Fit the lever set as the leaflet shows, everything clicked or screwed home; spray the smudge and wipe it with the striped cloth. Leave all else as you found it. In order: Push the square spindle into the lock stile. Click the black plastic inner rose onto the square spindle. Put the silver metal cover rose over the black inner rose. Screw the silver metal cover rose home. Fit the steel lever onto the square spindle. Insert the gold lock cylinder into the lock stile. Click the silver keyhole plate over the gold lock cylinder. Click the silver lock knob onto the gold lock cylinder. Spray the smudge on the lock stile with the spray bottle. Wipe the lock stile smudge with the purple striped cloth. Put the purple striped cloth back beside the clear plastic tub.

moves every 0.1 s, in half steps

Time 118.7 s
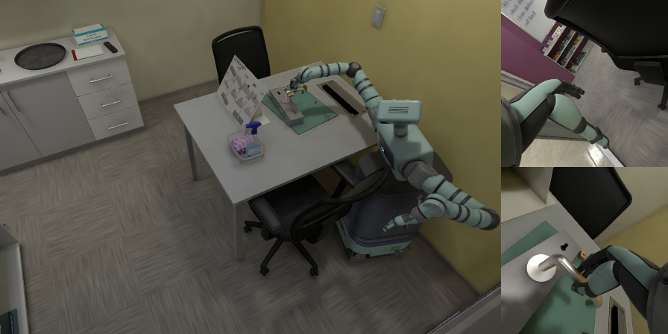C549 R570823695505600503462499593017t512523605i520553606m505553605e651777683 L656815439500600500599500516081t513510603i518411604m503411605e748797441

R482496490499500507500t501498500i500503500m500503500
R464494483494500511500t501505500i500496500m500497500
R459492482492500512500t501507500i500494500m500495500
R466492483494500511500
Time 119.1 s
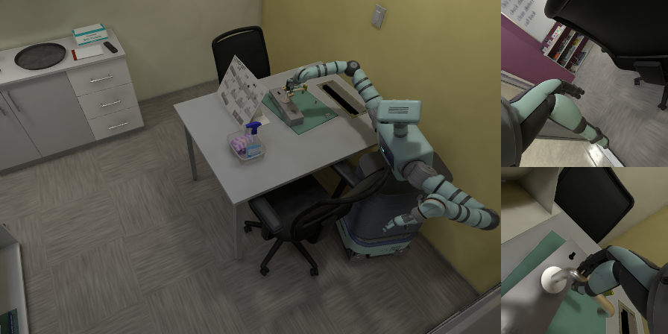C549 R563822692499600500463499593016t512524605i520552606m505553606e647771679 L656815439500600500599500516081t513510603i518411604m503411605e748797441

R482494489497500508500t501506499i499497499m500498499
Rt503515495i499493497m500495497
Rt504524491i498490496m500490495
Rt505526489i498488495m500488494
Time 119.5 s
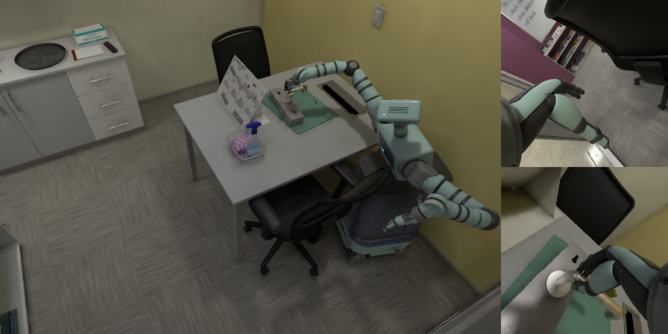C549 R560822691495600499463499593013t512526605i520551605m505552605e646770677 L656815439500600500599500516081t513510603i518411604m503411605e748798441

R498498501502500495500i498487495m499487494
R495500498504500489500
R496502495504500489500
R496506495503500492500
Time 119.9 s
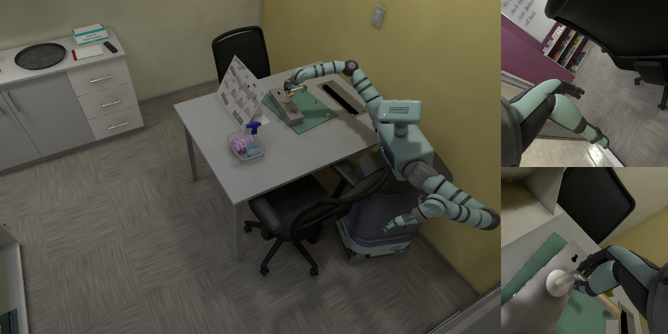C549 R560822691502600501463499593012t511527604i521550605m504552605e642768673 L656815439500600500599501516081t513510603i518411604m503411605e748797441

R497510499
R497512499
hold
hold
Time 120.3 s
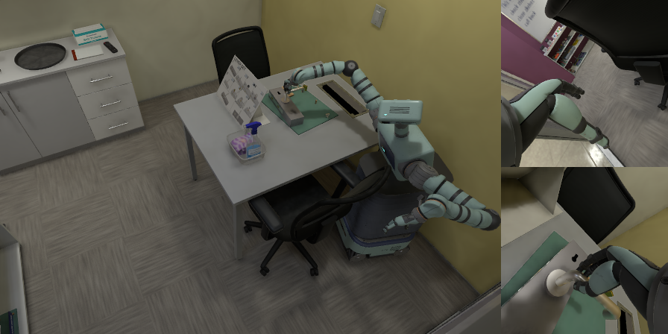C549 R559823691502600502463499593012t510527604i521550605m504552605e641767672 L657815439499600500599501516081t513510603i518411604m503411605e748797441

R498516501t508525490
R500518500t505525490
R500520500
R498524501
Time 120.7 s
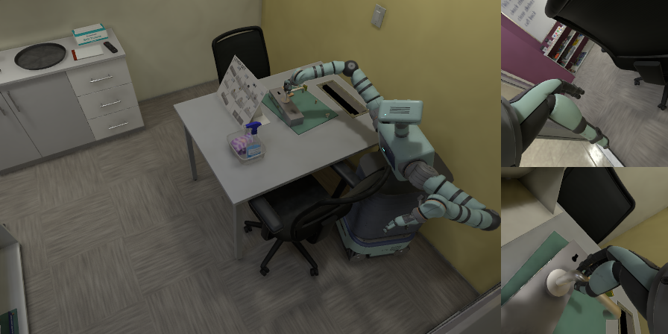C549 R560823691502600502463499593011t509527604i521550605m504552605e641767672 L657815439499600500599501516081t513510603i518411604m503411605e747797441

hold
hold
hold
hold
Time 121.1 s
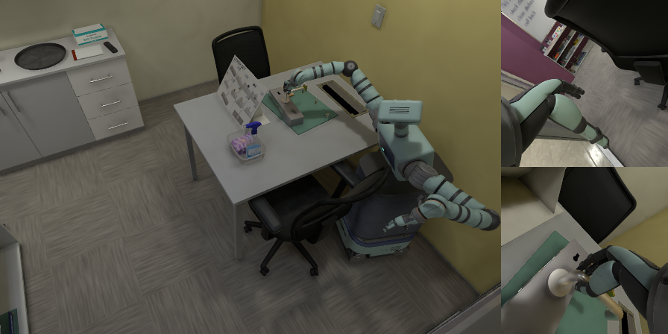C549 R559825691502600502463499593010t508527604i521551605m504550605e641768672 L656815439500600500599500516081t513510603i518411604m503411605e747797441

R502498499498500501500
R503486501497500503500t506519494i497490497m500492497
R503484501t502507498i499497499m500497498
Rt500501500i500501500m500500499
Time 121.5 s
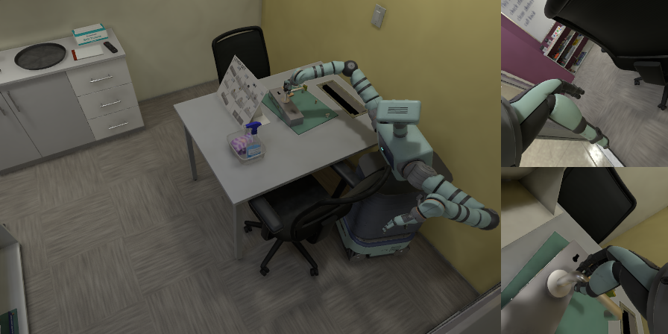C549 R559824691501600501463499593012t508525604i520550605m504550605e642768673 L656815439500600500599500516081t513510603i518411604m503411605e748798441

R504486498t500500499i501502500m500501499
R504486498t500502499i501500500m500499499
R504482498t500502499i500501500m500498499
R504476500t500498500i500504500m500501499
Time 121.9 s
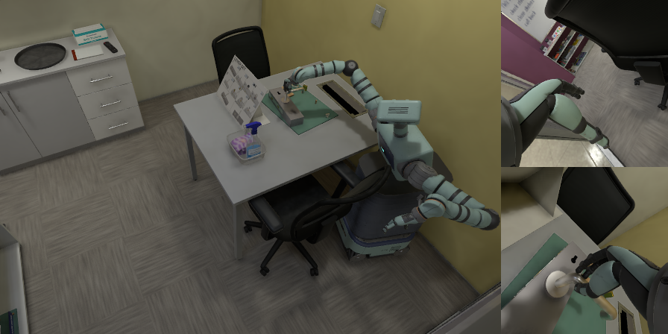C549 R559821691501600501463499593014t507525604i521552605m504552605e643767673 L656815439500600500599500516081t513510603i518411604m503411605e748798441

R504468500t502495500i499506500m501505499
R503464501t504495500m501506500
R503474501t504497501m501504501
hold
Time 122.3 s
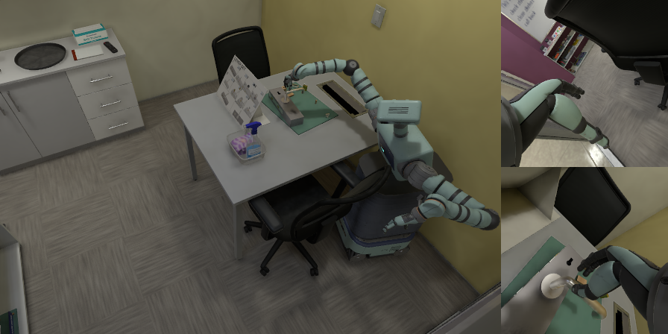C549 R559815691501600501463499593024t511521604i520557605m505558605e643766673 L656815439500600500599500516081t513510603i518411604m503411605e748798441

Rt502500500
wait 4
R503498501
hold
hold
hold
Rt500497501i499505501m500497498
Rt500487502i497515502m499486488
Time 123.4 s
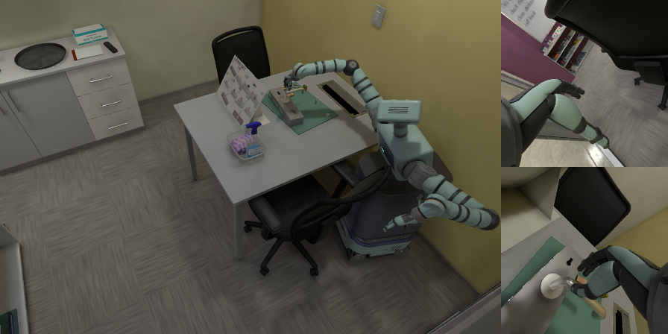C549 R559815691501600501463499593025t512521604i520558605m505557605e643766673 L656815439500600500599500516081t513510603i518411604m503411605e748798441

Rt500477501i496524501m500480474
Rt501473499i494525498m500483464
Rt501479497i495518496m501493472
Rm501499483
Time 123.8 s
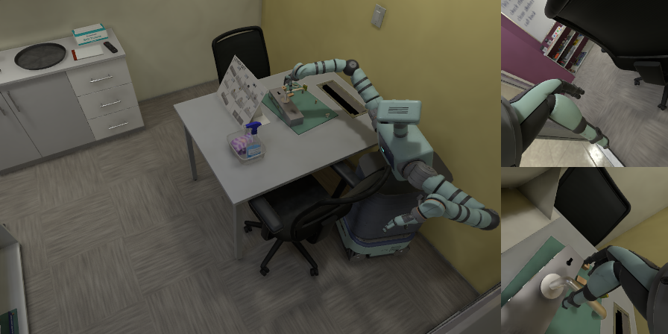C549 R559815691501600501463499593054t513495605i515585605m505537570e643766673 L656815439500600500599500516081t513510603i518411604m503411605e748798441

Rm500500493
Rm500499496
hold
hold
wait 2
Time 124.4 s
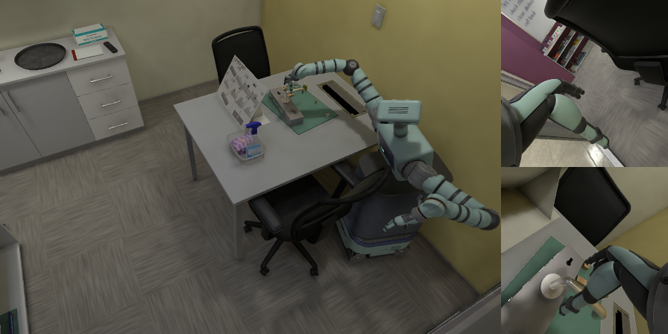C549 R559815691501600501463499593059t513489603i513586605m505536562e643766673 L656815439500600500599500516081t513510603i518411604m503411605e748798441

hold
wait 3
R524484485499504498500t499510501i499495500
R550468475501510497500t499516501i499490500
R569460497502520495500t500517501i500489500
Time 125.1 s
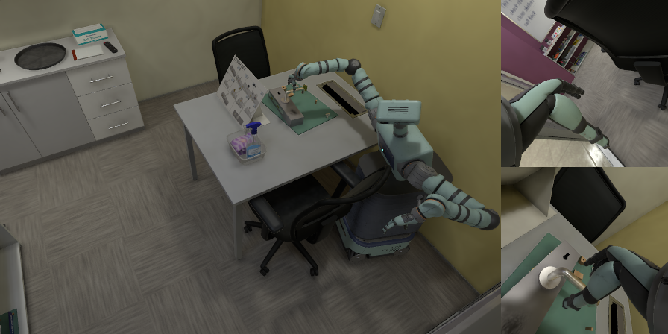C549 R564812688502600501466499594049t513497604i512580606m505536562e647767676 L656815439500600500599500516081t513510603i518411604m503411605e748798441

R580460527501530488500t500514501i500493499e527522530
R580470551502536486500t500513500i500493499
R575480567502538486500t500512500i500489500
R567494579500536487500t500505500i500488500
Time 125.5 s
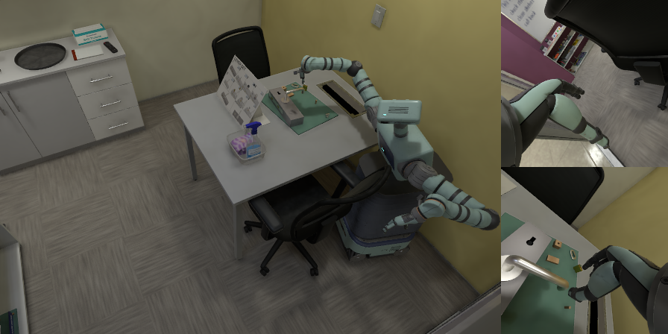C549 R582805700511599500494500600024t513515604i513567605m505536562e652774683 L656815439500600500599500516081t513510603i518411604m503411605e748797441

R562506584500534487500i500495500
R555520587500532487500t500502500i500496500
R546532587500530487500t500499500e501506502
R537546582499526489500t501506499i501491499m500500499e497480493
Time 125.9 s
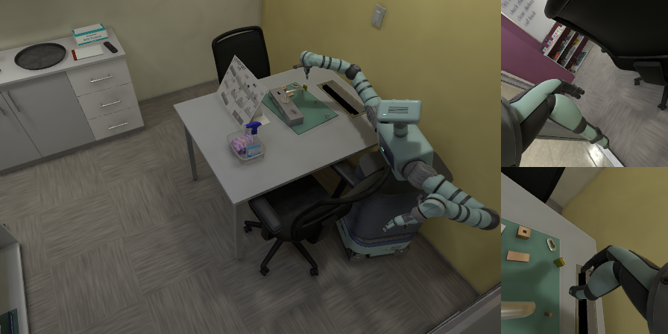C549 R593812719520598495518501598020t513516605i513562606m505536562e653782686 L656815439500600500599500516081t513510603i518411604m503411605e748797441

R529556577500522491500t500502500i500498500m500501500e486450474
R519562570501516493500t500507499i500493499
R508560560501512497500t500499500i500503500m500500501
R497558546t500499500i500503500
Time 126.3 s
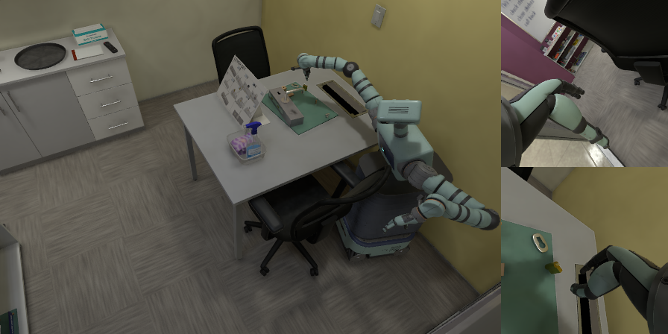C549 R596826733524597492529501596015t513520604i513558605m505537562e646774679 L656815439500600500599500516081t513510603i518411604m503411605e748797441

R493552532503502501500
R495542522
R496530515
R500514509
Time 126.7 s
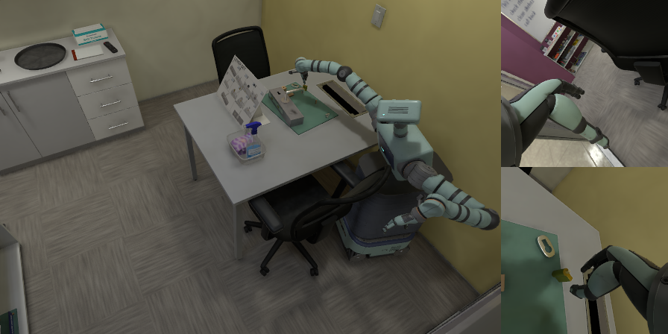C549 R594834737524597493530500595017t513519604i513561605m505536563e638778675 L656815439500600500599500516081t513510603i518411604m503411605e748798441

hold
hold
hold
hold
R502498499
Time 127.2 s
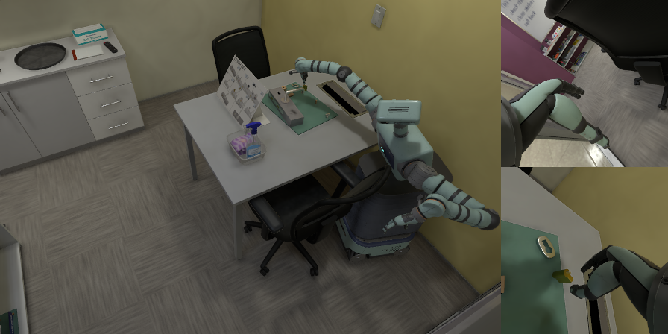C549 R594835738523597493530500596017t513519604i513561605m505536563e637779675 L656815439500600500599500516081t513510603i518411604m503411605e748798441

hold
R510510508500504500500
R517528519500506500500
R516536515500504500500
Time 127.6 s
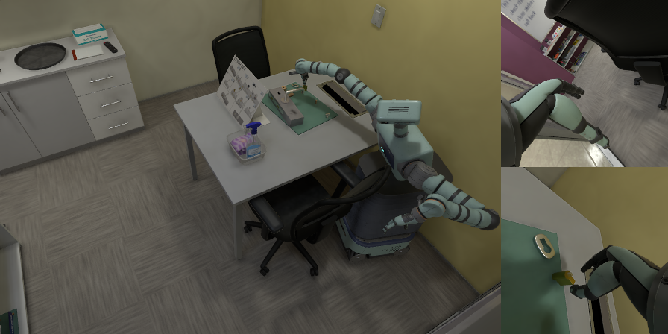C549 R596840741523597492532500595017t513518604i513561605m505536563e636782675 L656815439500600500599500516081t513510603i518411604m503411605e748798441

R513534505
R512528501501502502500
R510520498
R505510498
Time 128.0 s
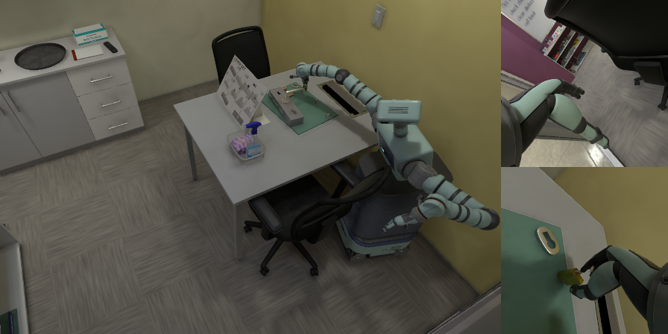C549 R598846741523597492533500594017t513518604i513561605m505536563e636784676 L656815439500600500599500516081t513510603i518411604m503411605e748798441

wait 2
Rt500501500i500499500
Rt500504500i500496500
R504496498
Rt500504500i500496500
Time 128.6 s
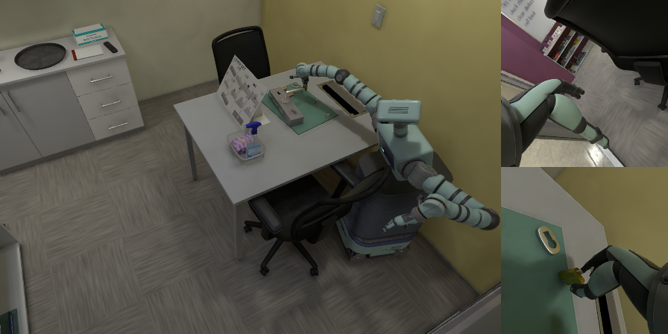C549 R598846741523597492533500594014t513521604i513558605m505536563e636784676 L656815439500600500599500516081t513510603i518411604m503411605e748798441

Rt500504500i500496500
Ri500496500
Rt500503500i500496500
Rt500503500i500495500
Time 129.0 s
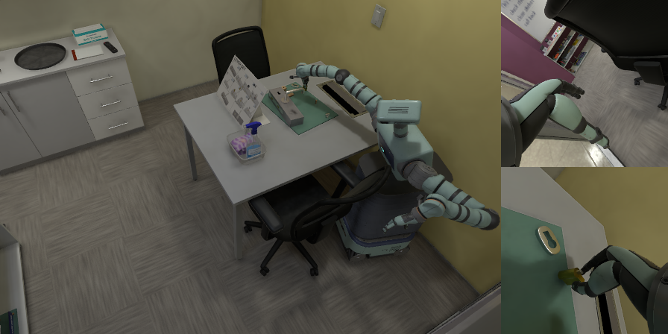C549 R598846741523597492533500594007t513525604i513553605m505536563e636784676 L656815439500600500599500516081t513510603i518411604m503411605e748798441

Rt500503500i500495500
Rt500503500i500495500
Rt499504500i500495500
Ri500495500
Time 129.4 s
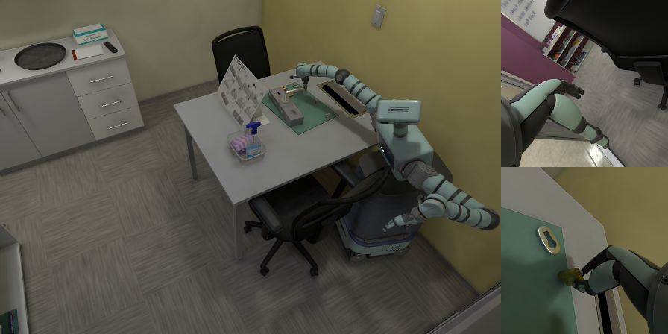C549 R598846741523597492533500594002t513528604i513549606m505536563e636784676 L656815439500600500599500516081t513510603i518411604m503411605e748798441

Rt499500500i500498500
Rt501504499i501495498m500500499
Rt501508497i501492496m500500497
Ri501493497
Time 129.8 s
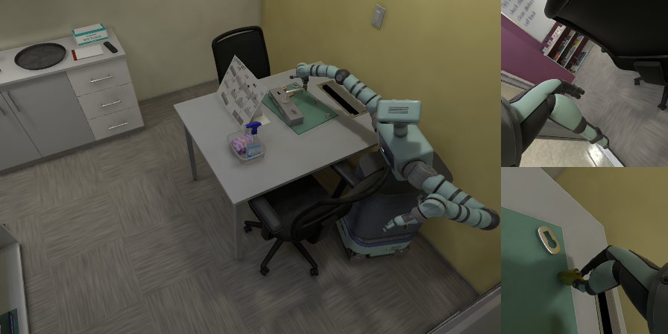C549 R598846741523597492533500594001t513528604i514547605m505536561e636784676 L656815439500600500599500516081t513510603i518411604m503411605e748798441

Rt501509497i501492497m500500497
Ri501492498m500500497
hold
Rm500500497
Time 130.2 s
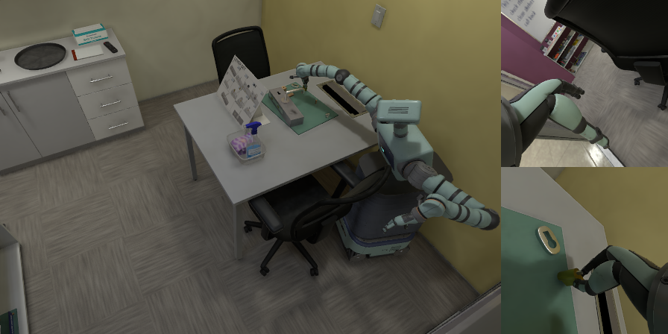C549 R598846741523597492533500594000t513529604i513547606m505537558e636784676 L656815439500600500599500516081t513510603i518411604m503411605e748798441

hold
hold
R503496497m500500498
hold
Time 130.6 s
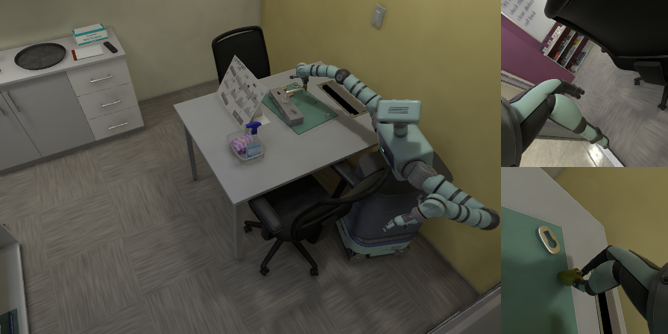C549 R598846741523597492533500594000t513529604i513547606m505537556e636783676 L656815439500600500599500516081t513510603i518411604m503411605e748798441

hold
Rm500500498
hold
Re490500493
R502494499m500501499
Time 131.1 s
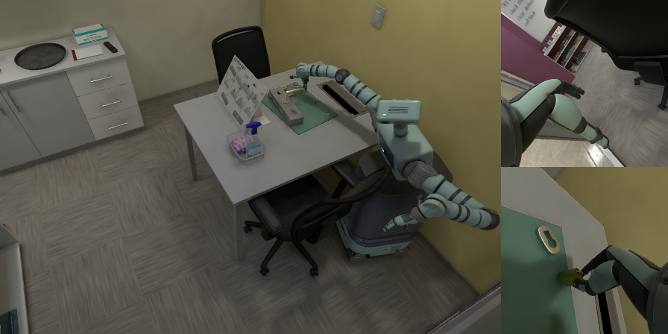C549 R598846741523597492533500594000t513529604i513547606m505537554e636783675 L656815439500600500599500516081t513510603i518411604m503411605e748797441

R499476498500496500500
R496456495500490500500
R488450488500478500500
R476458482500464500500
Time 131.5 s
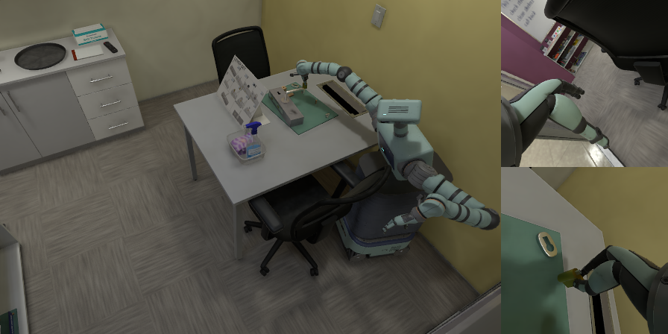C549 R596840740523597493528500596001t513529604i513547606m505538553e639778676 L656815439500600500599500516081t513510603i518411604m503411605e748797441

R468468477500456500500
R464474475500450500500e534480513
R462476475500448500500e532486512
R462478475498446501500e530498517
